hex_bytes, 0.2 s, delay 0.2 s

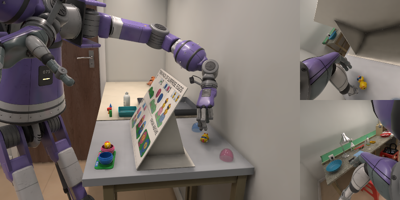R -187 79 361, 54 67 -50, -68 0 -73, 96, tips 15 -12 123, 21 106 124, 4 106 125, -13 107 122. L 224 328 839, 17 99 -4, 43 -4 90, 59, tips 15 -10 125, 23 -84 126, 6 -84 125, -10 -40 66. Base. Camera 408, 0 27 96, 100 -1 0

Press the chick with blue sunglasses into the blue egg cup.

8008008008008008000008008008008008008008008008008008008008067FE81A80080080060A800800800800800800800800800800800800800800800
